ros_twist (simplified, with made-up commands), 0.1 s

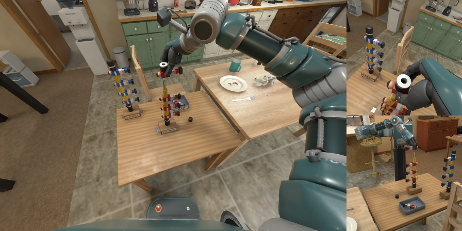R 551 31 407, -8 34 -94, 94 33 4, 18, tips 16 30 125, 24 63 125, 6 62 125, -10 43 56, -22 42 51. Base. Head 0 51. Camera 130 -2 654, 62 1 -78, 1 -100 0

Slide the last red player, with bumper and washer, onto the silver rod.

twist: {linear: {x: 0.002, y: -0.001, z: -0.025}, angular: {x: 0.00, y: 0.00, z: 0.00}}
gripper: {position: 0.004}
thumb: {thumb_x: 0.000, thumb_y: 0.000, thumb_z: 0.000}
index: {index_x: 0.000, index_y: 0.000, index_z: 0.000}
middle: {middle_x: 0.000, middle_y: 0.000, middle_z: 0.000}
ring: {ring_x: 0.000, ring_y: 0.000, ring_z: 0.000}
little: {little_x: 0.000, little_y: 0.000, little_z: 0.000}
cmd_vel: {linear: {x: 0.000, y: 0.000}, angular: {z: 0.00}}
head: {pan: 0.00, tilt: 0.00}
